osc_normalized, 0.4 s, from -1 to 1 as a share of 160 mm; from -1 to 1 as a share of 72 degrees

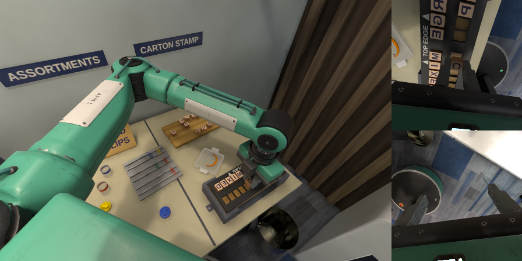R 346 -531 307, 0 0 -100, 0 -100 0, 110. L 421 -30 99, -1 0 -100, -61 -79 1, 21. Base. Head 22 45. Camera 128 28 564, 65 26 -71, 37 -93 0

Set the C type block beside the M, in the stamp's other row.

[0.000, 0.000, 0.000, 0.000, 0.000, 0.000, -1.00, -0.002, 0.001, -0.120, 0.003, -0.006, 0.004, 1.00, 0.000, 0.000, 0.000, 0.000, 0.000]
